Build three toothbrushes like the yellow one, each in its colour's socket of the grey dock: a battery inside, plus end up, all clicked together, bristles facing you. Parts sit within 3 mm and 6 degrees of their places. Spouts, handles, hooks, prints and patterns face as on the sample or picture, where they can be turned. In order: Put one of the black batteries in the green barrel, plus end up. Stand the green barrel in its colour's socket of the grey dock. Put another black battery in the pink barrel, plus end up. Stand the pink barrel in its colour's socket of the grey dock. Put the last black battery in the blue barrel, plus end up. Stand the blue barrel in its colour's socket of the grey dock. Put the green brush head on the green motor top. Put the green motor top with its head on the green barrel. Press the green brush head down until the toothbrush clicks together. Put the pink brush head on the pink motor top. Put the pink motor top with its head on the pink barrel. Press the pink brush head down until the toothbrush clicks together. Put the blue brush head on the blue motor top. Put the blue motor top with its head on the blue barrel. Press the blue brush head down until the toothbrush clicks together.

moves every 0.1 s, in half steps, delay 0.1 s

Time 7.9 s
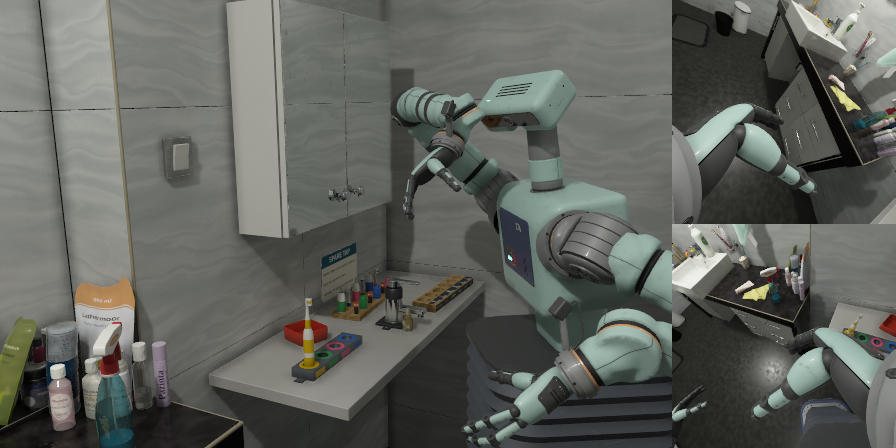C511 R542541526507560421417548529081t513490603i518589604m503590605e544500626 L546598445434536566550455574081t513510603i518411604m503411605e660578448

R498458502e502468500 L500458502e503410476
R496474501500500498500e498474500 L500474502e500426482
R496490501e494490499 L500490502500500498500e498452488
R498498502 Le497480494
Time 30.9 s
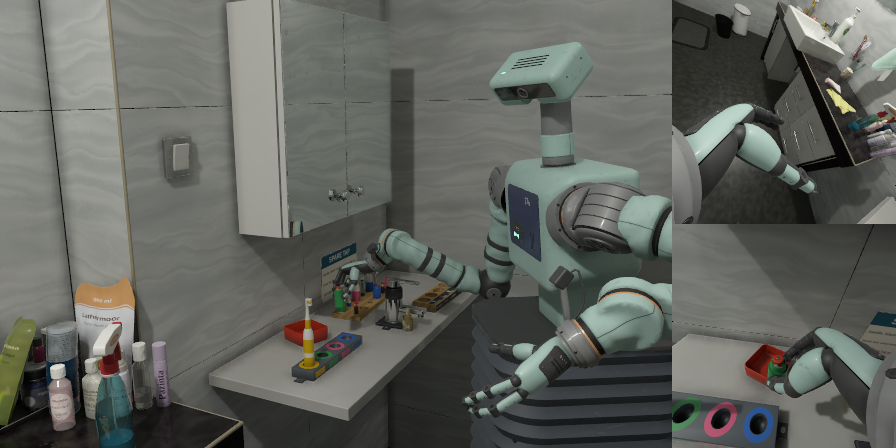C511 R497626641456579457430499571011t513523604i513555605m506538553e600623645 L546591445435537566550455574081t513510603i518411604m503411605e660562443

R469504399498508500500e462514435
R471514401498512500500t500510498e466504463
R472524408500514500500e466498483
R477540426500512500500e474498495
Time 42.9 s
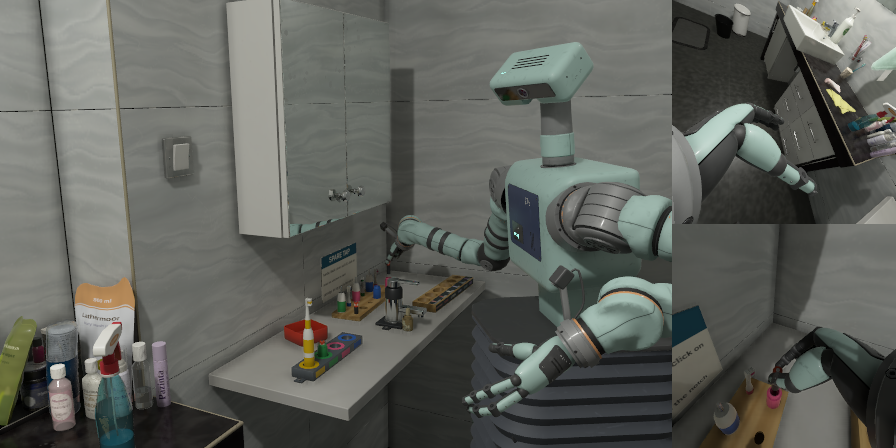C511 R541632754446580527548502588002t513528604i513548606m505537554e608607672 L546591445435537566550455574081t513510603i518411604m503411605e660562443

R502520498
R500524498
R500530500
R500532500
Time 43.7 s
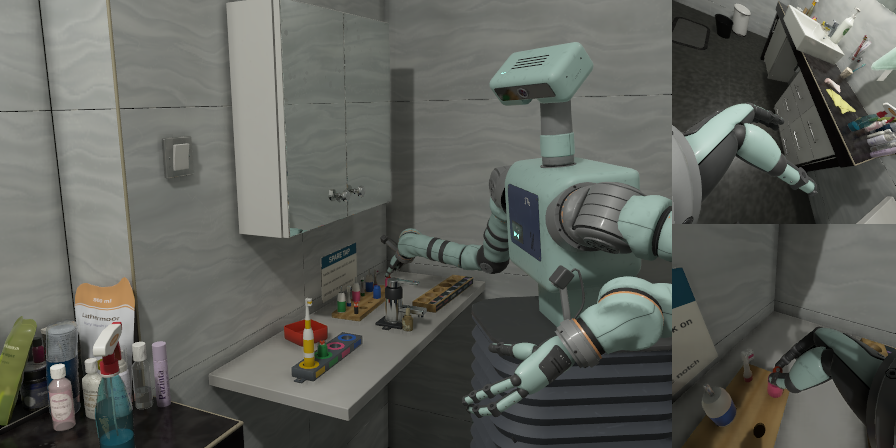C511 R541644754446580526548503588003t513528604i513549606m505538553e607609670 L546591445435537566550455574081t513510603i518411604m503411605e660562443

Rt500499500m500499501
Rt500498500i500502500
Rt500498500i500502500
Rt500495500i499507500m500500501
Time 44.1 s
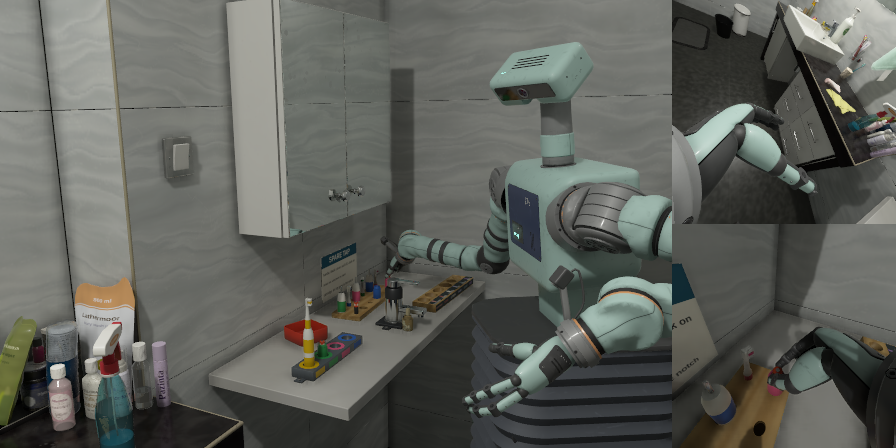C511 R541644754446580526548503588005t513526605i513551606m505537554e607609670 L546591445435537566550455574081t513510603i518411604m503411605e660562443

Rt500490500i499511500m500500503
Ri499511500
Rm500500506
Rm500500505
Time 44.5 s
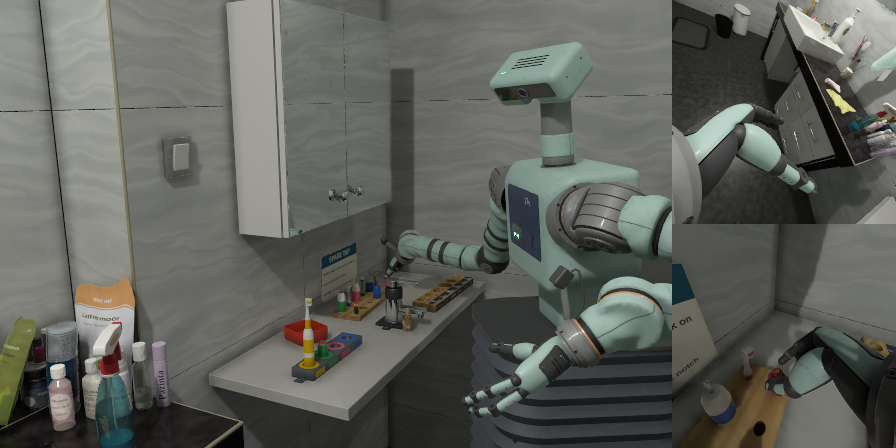C511 R541644754446580526548503588020t512517605i512562606m505537557e607609670 L546591445435537566550455574081t513510603i518411604m503411605e660562443

Rm500500505
hold
hold
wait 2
R500510500500500498500
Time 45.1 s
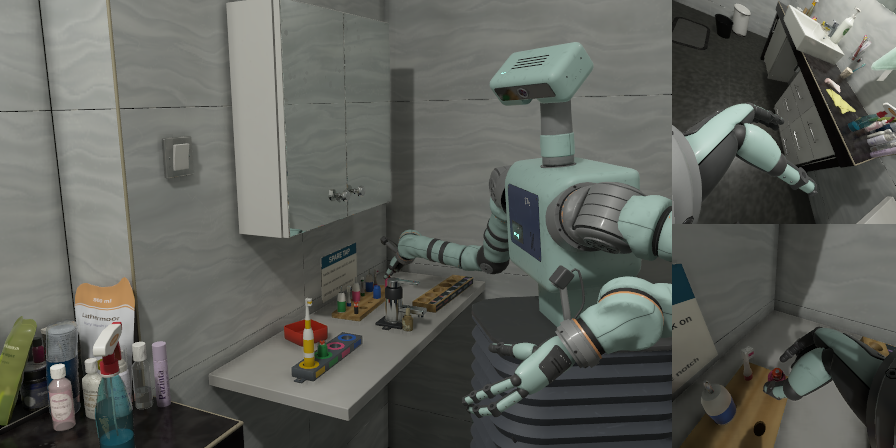C511 R541643754446580526548503588022t512515605i512564606m505536562e607609670 L546591445435537566550455574081t513510603i518411604m503411605e660562443

R500520500503500496500
R500524498
R500524498503500496500
R500514498
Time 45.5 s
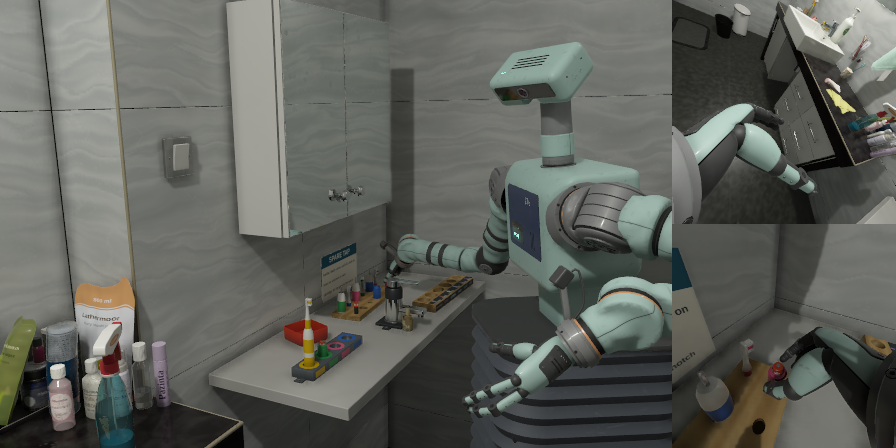C511 R541649754448581528548500588022t512515605i512564606m505536562e606610669 L546591445435537566550455574081t513510603i518411604m503411605e660562443

hold
hold
R502498500t500504500i500494500
Rt500506500i500492500
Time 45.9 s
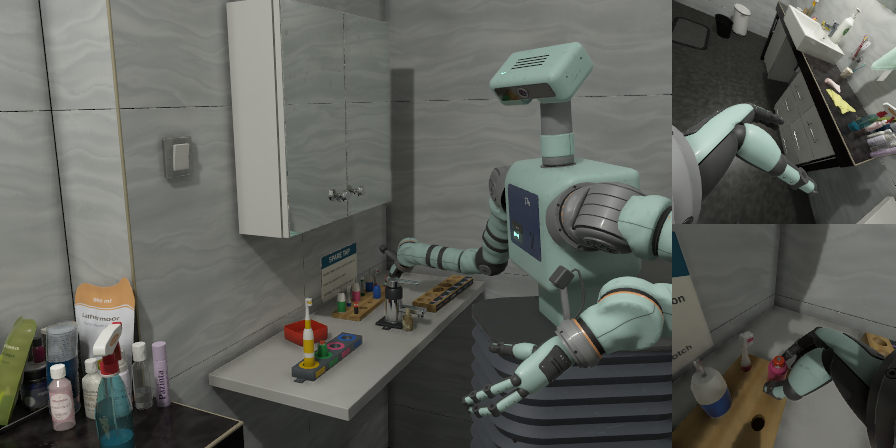C511 R541650753449581528548500588019t512517605i512561606m505536562e606610669 L546591445435537566550455574081t513510603i518411604m503411605e660562443

Ri500492500
Rt500505500i501492499
Rt500505500i501492500
Rt501502499i501495499
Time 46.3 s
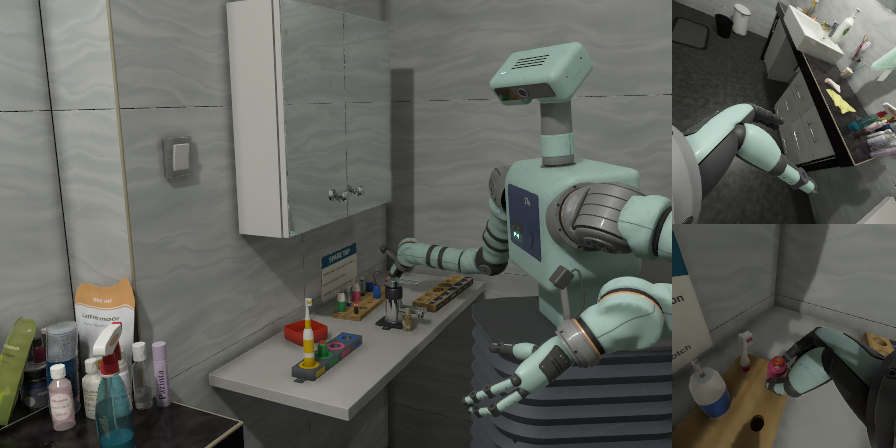C511 R541650754449581528548500588012t512521605i513555607m505536562e606610669 L546591445435537566550455574081t513510603i518411604m503411605e660562443

Rt501507498i501492497m500500499
Rt501511497i502488496m500500497
Rt501512497
Rm500500497
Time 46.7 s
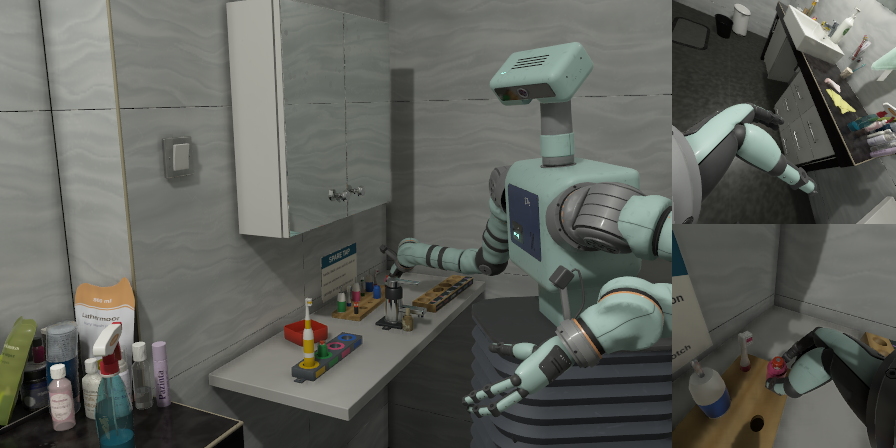C511 R541650754449581528548500588011t513521604i513554606m505537560e606610669 L546591445435537566550455574081t513510603i518411604m503411605e660562443

Rm500500497
hold
hold
R500482500m500500497e507494507
R498466498500498500500
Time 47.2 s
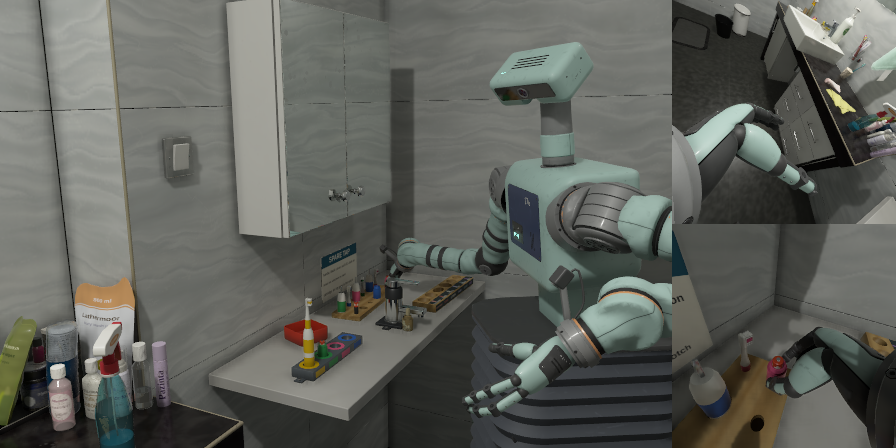C511 R541648753449581528548500588011t513522604i513554606m506537557e607609669 L546591445435537566550455574081t513510603i518411604m503411605e660562443

R496448487500494500500
R491434473500488500500m500500498
R484428450500476500500
R477430430500468500500e545498498
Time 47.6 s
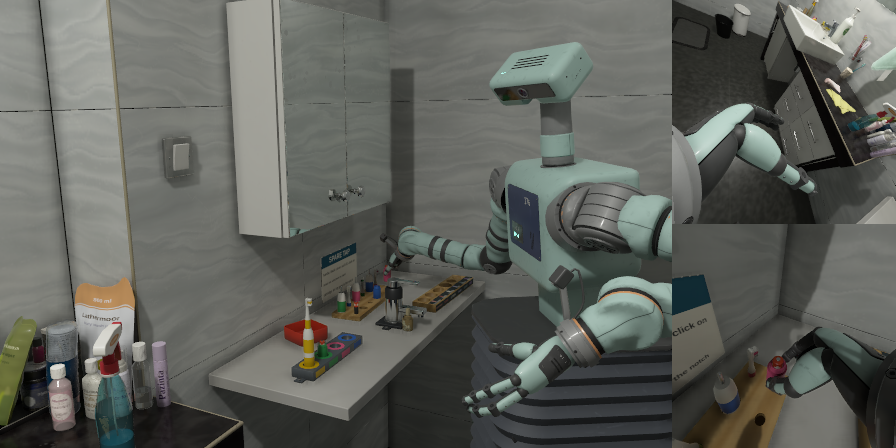C511 R539636747446581523539500592011t513522604i513554606m506537554e612609669 L546591445435537566550455574081t513510603i518411604m503411605e660562443

R470440417500466500500t502511497m500501499e539498497
R465448413500468500500e525502493
R459456410500470502500e511504491
R456462405498472502500e501506490
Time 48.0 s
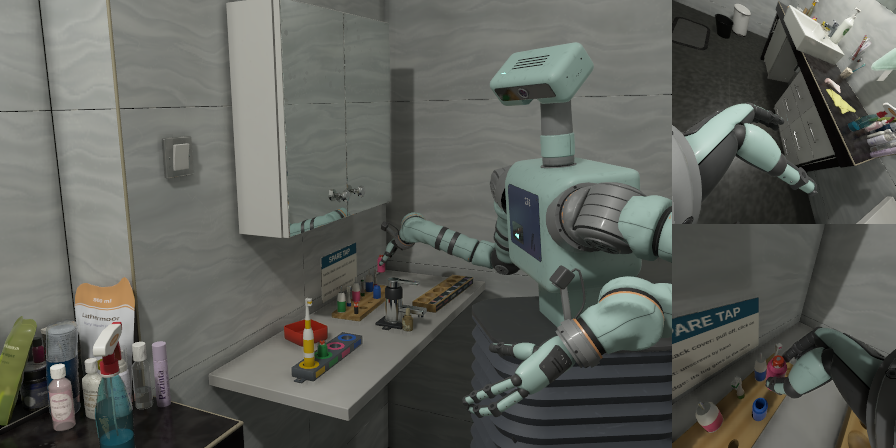C511 R532624728442581510516499599011t513522604i513554606m506538553e617610668 L546591445435537566550455574081t513510603i518411604m503411605e660562443

R454468405498476500500e493510489
R454476403498478500500e485512488
R456482401498478500500
R459488400500480500500
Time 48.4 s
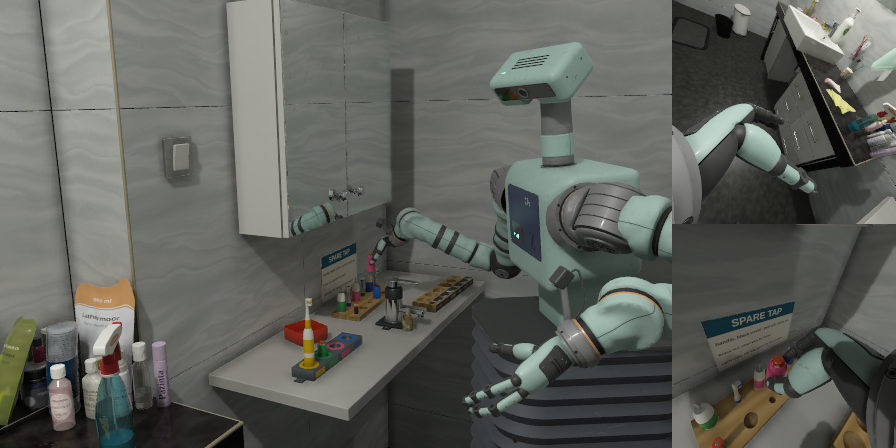C511 R521619704442581499497499600012t513522604i513554606m506538553e615612665 L546591445435537566550455574081t513510603i518411604m503411605e660562443

R459494398500482502500
R463498398498482500500e477520473
R465502399498484500500e477518473
R467508397498486500500e478520467
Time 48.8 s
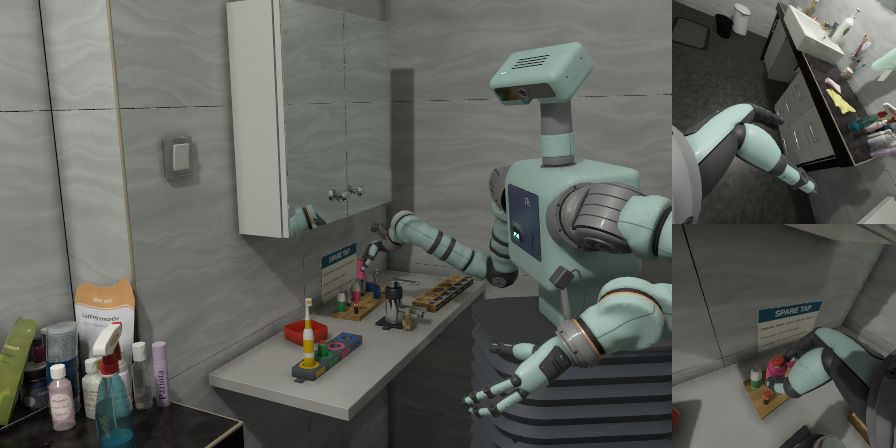C511 R514619684442581493487500599012t513522604i513554606m506538553e609617658 L546591445435537566550455574081t513510603i518411604m503411605e660562443

R469510397500486500500e479520463
R471514397500486500500e479520461
R473516398498486500500e477520459
R473518398498488500500e477518457
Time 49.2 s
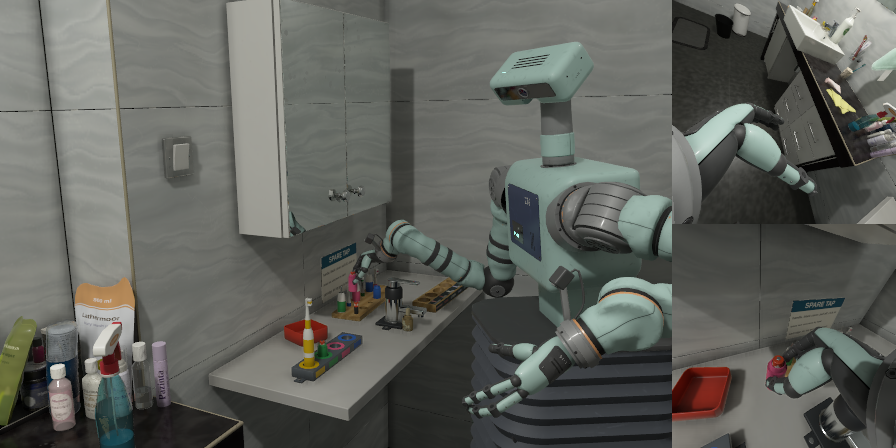C511 R508622661443581487477499597012t513522604i513554606m506538553e604621649 L546591445435537566550455574081t513510603i518411604m503411605e660562443

R473520400498488500500e477514457
R473522400498488500500e477512459
R471528401500490502500e475512458
R470534407500494502500e475510458
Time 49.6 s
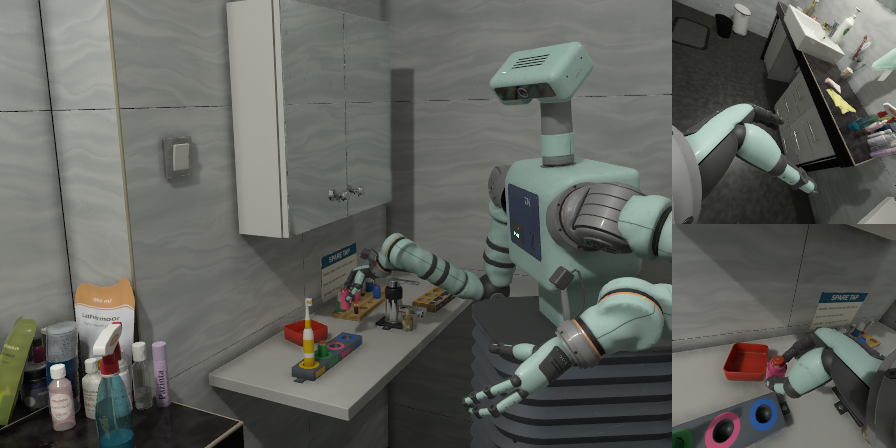C511 R500629636444581482469499595011t513522604i513554606m506538553e599624640 L546591445435537566550455574081t513510603i518411604m503411605e660562443

R472546424498500500500e479506463
R475554444498504500500e481500479
R484548470e488500496
R494534487500502500500e496500501
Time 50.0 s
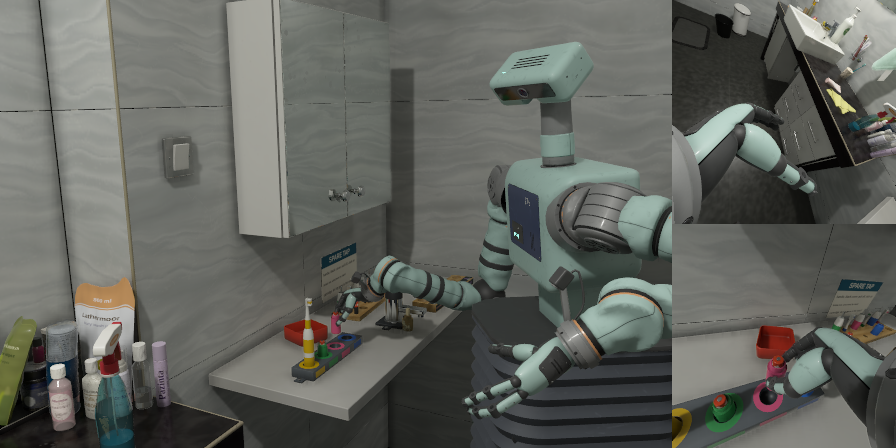C511 R495640625444581483471499596011t513522604i513554606m506538553e595625635 L546591445435537566550455574081t513510603i518411604m503411605e660562443

R498516498
hold
R502498502
hold
hold
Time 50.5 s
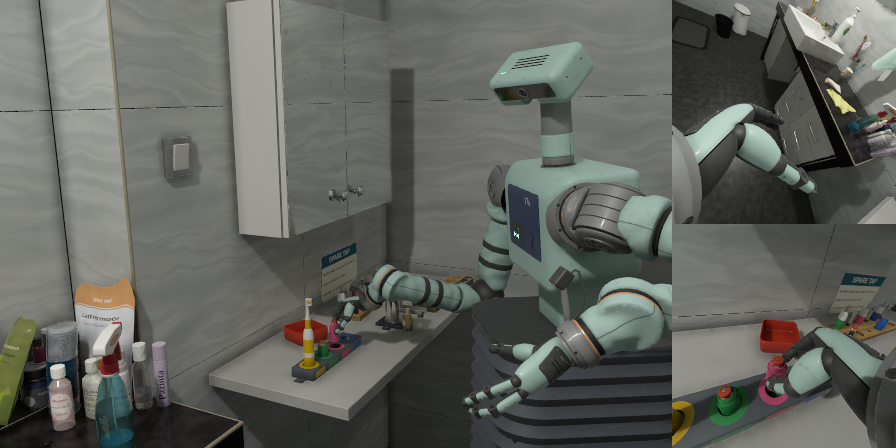C511 R495641625444581484471499596011t513522604i513554606m506538553e594625635 L546591445435537566550455574081t513510603i518411604m503411605e660562443

hold
R501498504
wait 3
R502500502500500498500
R502504502503500496500
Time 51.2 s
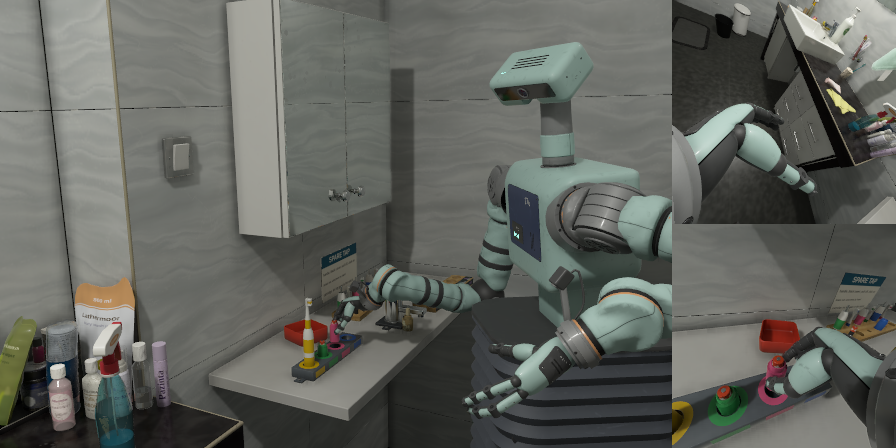C511 R495641625444581484471499596011t513522604i513554606m506538553e594625635 L546591445435537566550455574081t513510603i518411604m503411605e660562443

R502510500
R502516500
R502522502
R502522502
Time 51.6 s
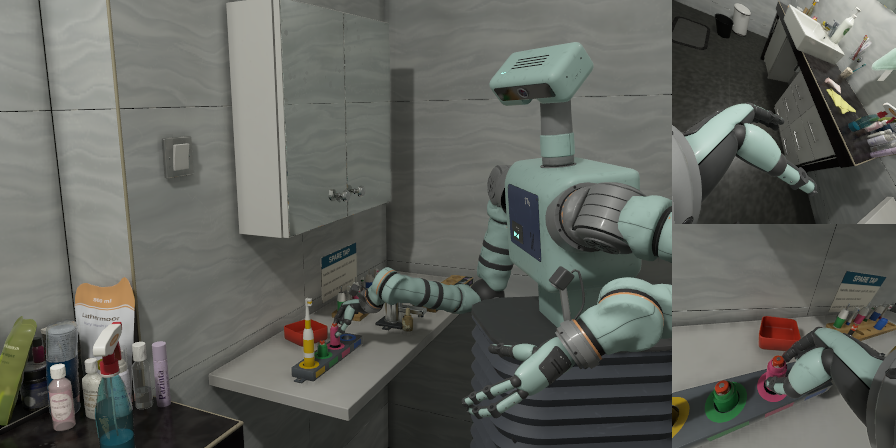C511 R496645625445582485471499596011t513522604i513554606m506538553e595625635 L546591445435537566550455574081t513510603i518411604m503411605e660562443

R502522502
R500518502t502508498i501491497
Rt500503499i500497499
R502500502t500499500i500501500
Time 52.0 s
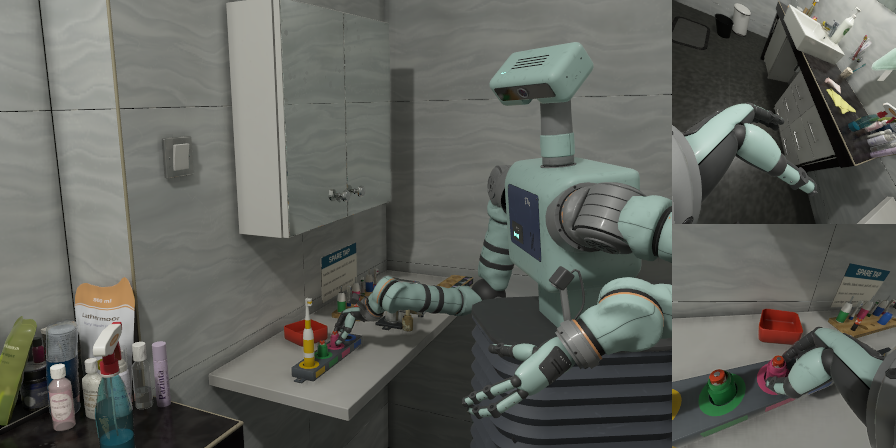C511 R496650625445582485471499596012t514521604i513554606m506538553e596625635 L546591445435537566550455574081t513510603i518411604m503411605e660562443

Ri500501500
Rt500498500i500502500
Rt500498500i500502500
Rt499494500i500507500m500500501
Ri500507500m500499505
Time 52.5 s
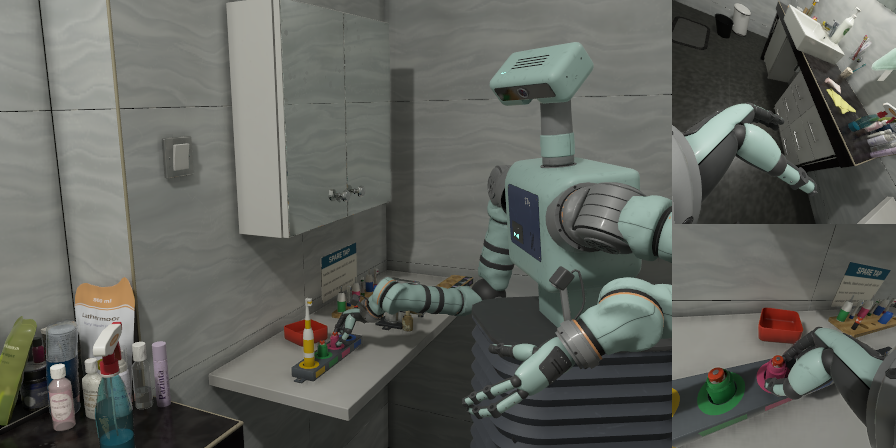C511 R496650625445582484471499596016t513519604i513557606m506538553e596625635 L546591445435537566550455574081t513510603i518411604m503411605e660562443

Rt500498500m500500505
Ri500502499m500500505
Rt500501500m500500505
hold
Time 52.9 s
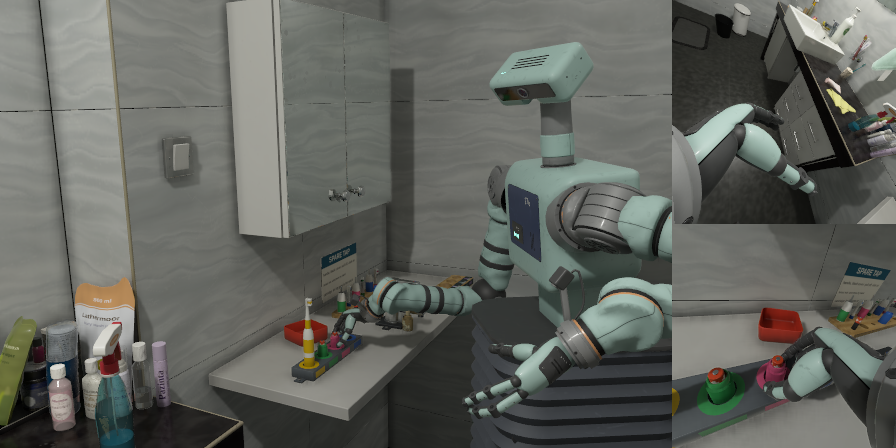C511 R496650625445582484471499596022t513515604i513563605m506537558e596625635 L546591445435537566550455574081t513510603i518411604m503411605e660562443

Rm500500503
hold
Ri500499500
R502496502
R508486503
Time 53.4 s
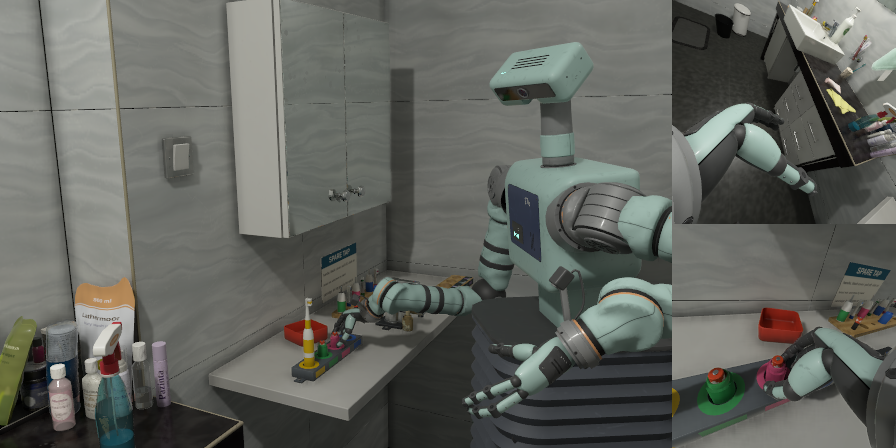C511 R496649625445582484471499596022t513516604i513563605m506537562e596625636 L546591445435537566550455574081t513510603i518411604m503411605e660562443

R515472508t500502500i500499500e511500508
R525458523500498500500t500504500i500496500e519498521
R531446542500492500500t500504500
R525446568500484500500t500504500
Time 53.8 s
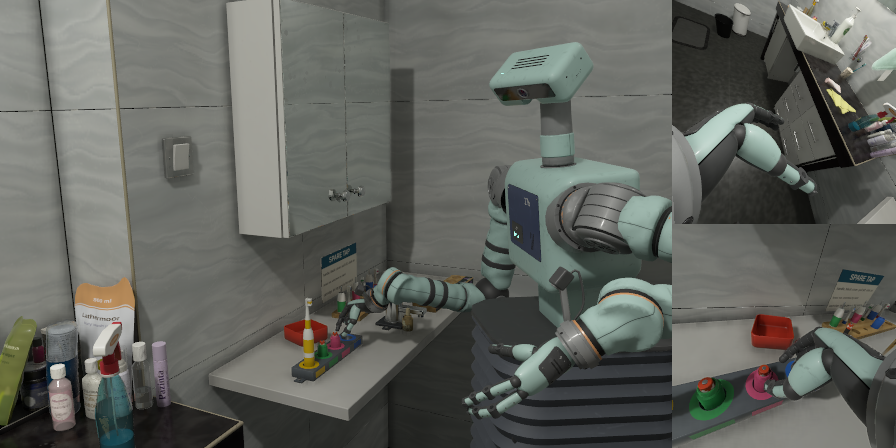C511 R501640632446582482467499594016t513519604i513559605m506537562e600625640 L546591445435537566550455574081t513510603i518411604m503411605e660562443

R518450591500478500500t499500500i500501500e532468595
R513458603498472500500t500504500i500496500m500500499e533450617
R510464608498468500500t500501500i500499500m499500500e534432622
R510470610500468500500e539416618
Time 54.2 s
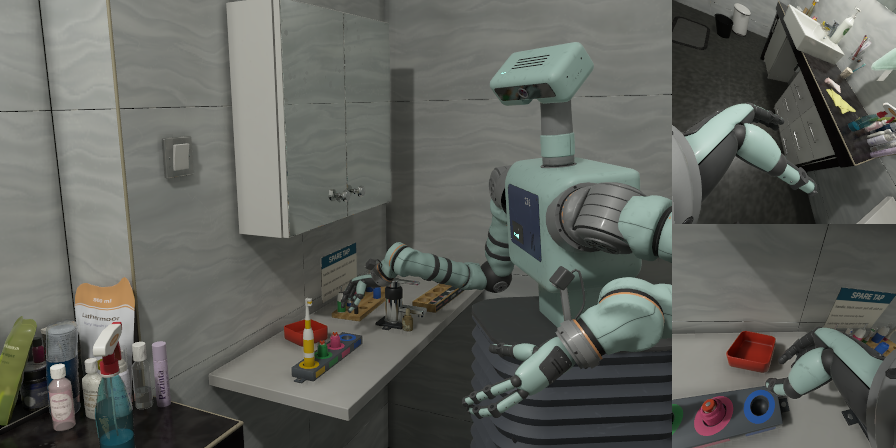C511 R504631654451582470447500585013t513521604i513557605m505537562e607614663 L546591445435537566550455574081t513510603i518411604m503411605e660562443

R510474608500468500500t500505499i500496499m500500499
R514484607498466500500t500501500i499500500m500500501
R520492608498468500500t500504499i500497499m500500499
R524504606500474500500t500507499i501493499m500500497
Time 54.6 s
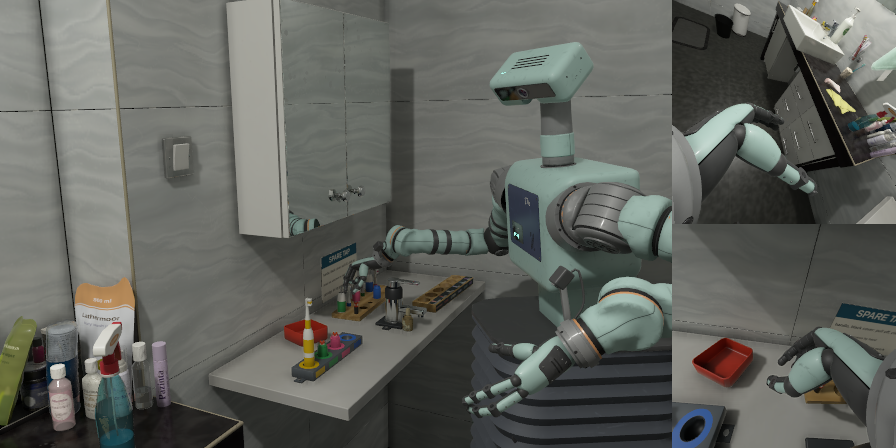C511 R508629674460582460430500571010t513524604i513556605m505537562e615592684 L546591445435537566550455574081t513510603i518411604m503411605e660562443

R527518602500480502500t500499500i500501500m500500501
R528524592500486502500t500502500i500499500m500500501
R528526580500492500500t499495501i499504501
R520520559500496500500t500496501m500500501
